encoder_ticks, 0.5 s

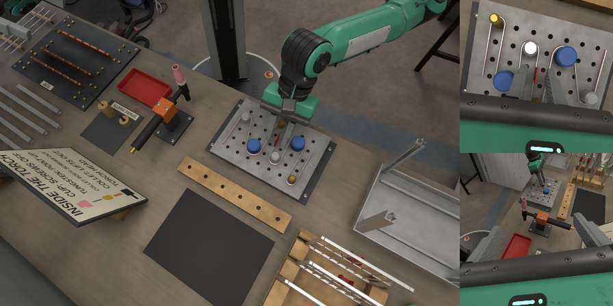R joints 7 57 22 126 -63 82 -49, 430 -307 1131, 24 85 -46, 96 -15 22, 110. L joints 47 38 -55 112 -131 82 27, 596 140 878, 37 -22 -90, -52 -86 0, 28. Torso joints 632. Camera 878 67 1454, -39 -7 -92, 3 100 -9
2132,2702,2296,3483,1337,2978,1494,110,2584,2486,1419,3317,556,2984,2355,28,632

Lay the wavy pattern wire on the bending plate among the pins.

2132,2702,2296,3483,1337,2978,1494,110,2639,2484,1448,3347,610,3055,2374,67,632
